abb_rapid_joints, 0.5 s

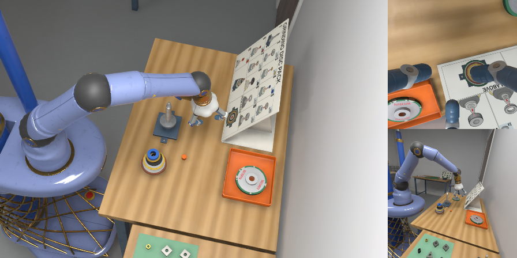R joints 9 33 42 95 -20 45 -14, 551 233 141, 18 23 -96, 59 75 29, 49, tips 0 -35 139, 27 16 137, -27 16 137. Torso joints 527. Base. Camera 559 -595 1402, -3 52 -86, 98 19 8
MoveAbsJ [9.0,32.9,42.1,94.9,-19.8,45.3,-14.4], vmax, fine, tool0;
g_MoveTo 49.1;
Set_thumb [0.0,-34.6,139.3];
Set_index [27.4,15.9,137.1];
Set_middle [-27.2,15.7,137.3];
Set_torso [526.6];
Set_base [0.0,0.0,0.0];

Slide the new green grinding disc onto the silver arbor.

MoveAbsJ [-5.0,34.9,41.9,94.5,-23.5,44.0,-7.0], vmax, fine, tool0;
g_MoveTo 42.0;
Set_thumb [0.0,-29.0,132.9];
Set_index [22.0,12.4,130.1];
Set_middle [-21.4,12.1,130.0];
